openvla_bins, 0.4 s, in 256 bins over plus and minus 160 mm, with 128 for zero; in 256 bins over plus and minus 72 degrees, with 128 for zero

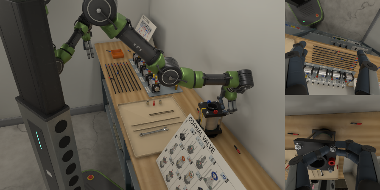R 424 82 1244, -1 84 55, 33 52 -79, 13, tips 0 -15 130, 12 14 131, -12 15 130. L -365 -286 1599, -1 83 55, -44 -50 75, 126, tips 0 75 145, 12 -74 147, -12 -74 147. Base. Camera 1780, 1 -83 -55

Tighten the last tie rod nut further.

128 129 128 128 128 128 9 128 132 128 128 124 128 128 124 128 128 128 128 128 128 128 255 128 128 128 128 128 128 128 128 128 128 128 128
